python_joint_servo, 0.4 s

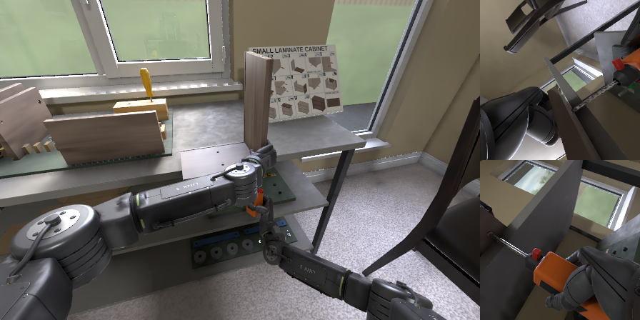R joints 27 33 -55 75 -95 -50 -122, 627 -200 594, 71 61 36, 63 -78 8, 26, tips 9 11 105, 16 55 106, 4 43 100, -11 42 96, -25 49 90. L joints 82 -2 -89 79 4 -44 -1, 617 -212 765, 98 -1 -19, 0 100 -1, 9, tips 7 -26 103, 17 -47 105, 7 -48 104, -10 -48 102, -25 -48 93. Torso joints 397. Base. Head -16 34. Camera 137 -25 1086, 80 -22 -56, -27 -96 0
right.servo_j([0.479, 0.584, -0.958, 1.313, -1.658, -0.866, -2.129])
right.gripper.move(0.026)
right.move_thumb(0.009, 0.011, 0.105)
right.move_index(0.016, 0.055, 0.106)
right.move_middle(0.004, 0.043, 0.100)
right.move_ring(-0.011, 0.042, 0.096)
right.move_little(-0.025, 0.049, 0.090)
left.servo_j([1.437, -0.036, -1.557, 1.382, 0.062, -0.768, -0.018])
left.gripper.move(0.009)
left.move_thumb(0.007, -0.026, 0.103)
left.move_index(0.017, -0.047, 0.105)
left.move_middle(0.007, -0.048, 0.104)
left.move_ring(-0.010, -0.048, 0.102)
left.move_little(-0.025, -0.048, 0.093)
torso.move(0.397)
base.move(0.000, 0.000, 0.000)
head.move(-0.273, 0.592)

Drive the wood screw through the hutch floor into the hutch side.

right.servo_j([0.480, 0.602, -0.948, 1.349, -1.632, -0.832, -2.160])
right.gripper.move(0.010)
right.move_thumb(0.010, 0.034, 0.103)
right.move_index(0.017, 0.040, 0.102)
right.move_middle(0.004, 0.032, 0.093)
right.move_ring(-0.008, 0.033, 0.091)
right.move_little(-0.021, 0.041, 0.087)
left.servo_j([1.421, -0.036, -1.570, 1.368, 0.064, -0.755, -0.014])
left.gripper.move(0.000)
left.move_thumb(0.022, -0.073, 0.068)
left.move_index(0.016, -0.020, 0.088)
left.move_middle(0.005, -0.034, 0.097)
left.move_ring(-0.009, -0.040, 0.099)
left.move_little(-0.023, -0.044, 0.091)
